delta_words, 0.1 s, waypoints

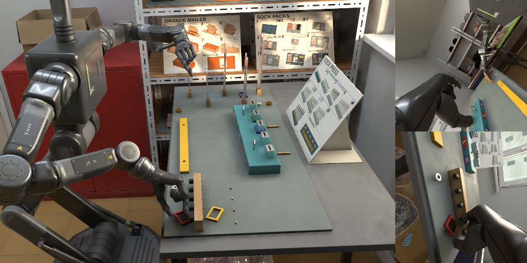R -87 758 902, 28 82 -50, 88 -1 47, 17, tips 15 24 124, 15 69 125, 6 44 74, -10 40 66, -22 39 59. L -55 546 1489, 36 73 -59, 15 58 80, 48, tips 15 -4 125, 15 -90 126, 6 -44 74, -10 -40 66, -21 -39 60. Base. Camera 807, -2 48 87, 100 4 0

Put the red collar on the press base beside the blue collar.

R down 8 tipaway 1 close 7t500505500i500495500m500500500r500500500l500500500 L right 0 tipaway 0 open 1t500500500i499500500m500500500r500500500l500500500 B500500500
